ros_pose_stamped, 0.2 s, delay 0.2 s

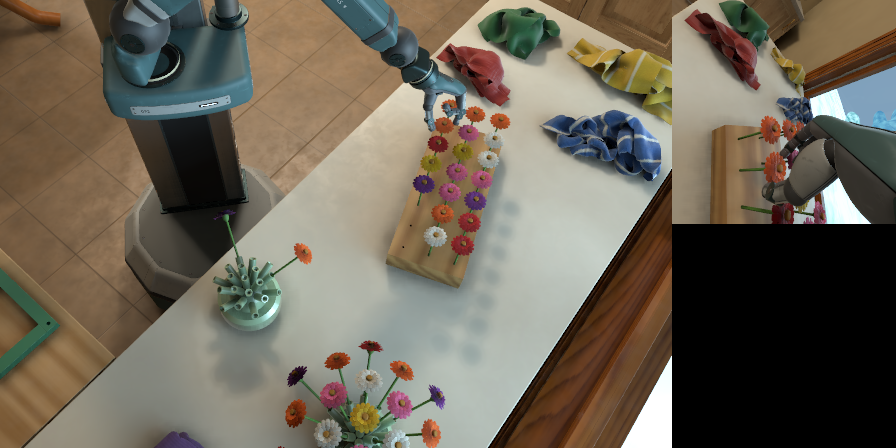R 248 610 142, 34 4 -94, -13 99 0, 27, tips 14 16 125, 15 73 126, 7 44 74. Base. Camera 1047 192 1177, -49 11 -87, 18 98 3
pose: {position: {x: 0.2482, y: 0.6101, z: 0.1420}, orientation: {x: -0.064, y: 0.983, z: 0.011, w: 0.172}}
gripper: {position: 0.0273}
thumb: {thumb_x: 0.0145, thumb_y: 0.0164, thumb_z: 0.1246}
index: {index_x: 0.0148, index_y: 0.0734, index_z: 0.1259}
middle: {middle_x: 0.0066, middle_y: 0.0438, middle_z: 0.0737}
base: {forward: 0.0000, left: 0.0000, turn_left: 0.000}

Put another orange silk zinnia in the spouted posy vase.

pose: {position: {x: 0.2483, y: 0.6105, z: 0.1558}, orientation: {x: -0.064, y: 0.983, z: 0.011, w: 0.172}}
gripper: {position: 0.0107}
thumb: {thumb_x: 0.0148, thumb_y: 0.0236, thumb_z: 0.1234}
index: {index_x: 0.0156, index_y: 0.0675, index_z: 0.1248}
middle: {middle_x: 0.0066, middle_y: 0.0438, middle_z: 0.0707}
